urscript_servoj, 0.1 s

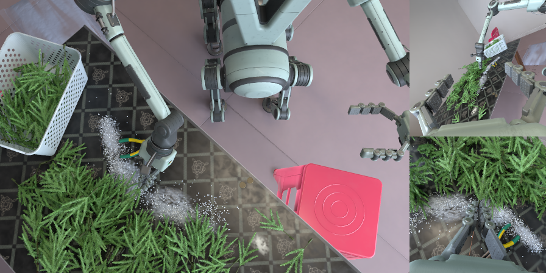R joints -44 136 29 100 -102 57 92, 655 -398 106, 47 -38 -80, -63 -78 0, 3. L joints 57 33 -13 82 -56 88 -70, 582 125 335, -6 -100 -7, -91 8 -41, 116. Torso joints 135. Camera 786 -225 1095, -26 0 -97, 3 100 0
servoj([-0.7673, 2.3716, 0.5039, 1.7512, -1.7855, 0.9983, 1.6096]) # right
rq_move(249) # right
servoj([1.0006, 0.5694, -0.2334, 1.4386, -0.9827, 1.5364, -1.2300]) # left
rq_move(0) # left
set_torso([0.135])

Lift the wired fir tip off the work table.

servoj([-0.7576, 2.3721, 0.5055, 1.7558, -1.7779, 1.0069, 1.6053]) # right
rq_move(255) # right
servoj([1.0005, 0.5697, -0.2338, 1.4394, -0.9835, 1.5359, -1.2297]) # left
